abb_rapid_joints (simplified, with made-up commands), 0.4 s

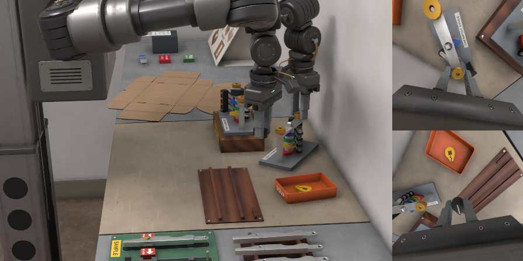R joints 103 17 -112 104 -69 8 32, 499 -127 137, -1 0 -100, -58 -82 0, 26. L joints 93 -4 -108 49 -78 14 167, 628 57 112, 0 0 -100, -39 92 0, 33. Torso joints 743. Base. Camera 269 -1597 730, 4 93 -37, 100 -5 -2
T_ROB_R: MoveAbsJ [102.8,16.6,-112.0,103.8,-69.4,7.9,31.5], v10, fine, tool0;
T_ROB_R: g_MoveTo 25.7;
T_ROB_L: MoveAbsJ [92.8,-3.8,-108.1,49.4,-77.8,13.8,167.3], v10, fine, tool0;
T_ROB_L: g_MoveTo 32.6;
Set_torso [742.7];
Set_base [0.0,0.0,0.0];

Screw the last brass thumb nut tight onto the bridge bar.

T_ROB_R: g_MoveTo 0.0;
T_ROB_L: MoveAbsJ [92.8,-3.6,-108.0,49.8,-77.8,13.6,167.4], v10, fine, tool0;
T_ROB_L: g_MoveTo 21.1;
Set_base [-0.1,0.0,0.0];
